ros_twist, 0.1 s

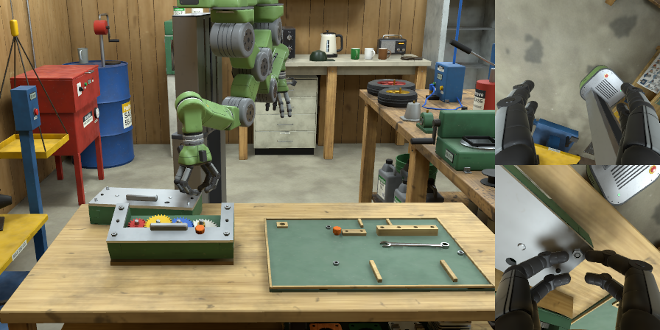R 64 -479 930, 10 -7 -99, 58 82 0, 21, tips 18 -19 130, 18 18 131, -18 18 130, -18 -18 130. L 70 468 978, 0 0 -100, 66 -76 0, 126, tips 18 74 147, 18 -74 147, -18 -74 147, -18 74 147. Base. Camera 633 -1850 1498, -28 91 -31, 96 29 0

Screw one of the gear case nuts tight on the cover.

right_twist: {linear: {x: 0.008, y: 0.041, z: 0.000}, angular: {x: 0.04, y: 0.01, z: 2.05}}
right_gripper: {position: 0.021}
right_thumb: {thumb_x: 0.000, thumb_y: 0.000, thumb_z: 0.000}
right_index: {index_x: 0.000, index_y: 0.000, index_z: 0.000}
right_middle: {middle_x: 0.000, middle_y: 0.000, middle_z: 0.000}
right_ring: {ring_x: 0.000, ring_y: 0.000, ring_z: 0.000}
left_twist: {linear: {x: 0.000, y: 0.000, z: 0.000}, angular: {x: 0.00, y: 0.00, z: 0.00}}
left_gripper: {position: 0.126}
left_thumb: {thumb_x: 0.000, thumb_y: 0.000, thumb_z: 0.000}
left_index: {index_x: 0.000, index_y: 0.000, index_z: 0.000}
left_middle: {middle_x: 0.000, middle_y: 0.000, middle_z: 0.000}
left_ring: {ring_x: 0.000, ring_y: 0.000, ring_z: 0.000}
cmd_vel: {linear: {x: 0.000, y: 0.000}, angular: {z: 0.00}}
